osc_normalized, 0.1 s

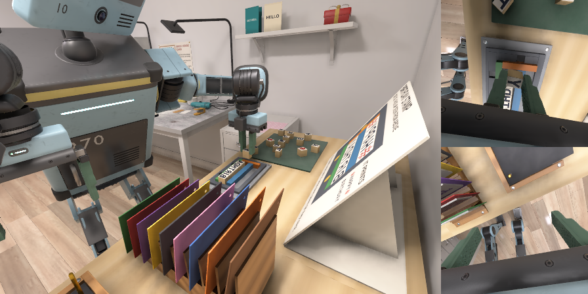R 406 -159 161, -1 0 -100, 0 -100 0, 110. L 368 339 74, 0 0 -100, 99 11 0, 23. Base. Camera 785 -124 366, -70 59 -41, 67 74 -7

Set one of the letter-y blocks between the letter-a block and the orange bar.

[0.000, 0.000, 0.000, 0.000, 0.000, 0.000, -1.00, -0.008, -0.007, -0.001, 0.001, 0.004, 0.024, 0.69, 0.000, 0.000, 0.000]
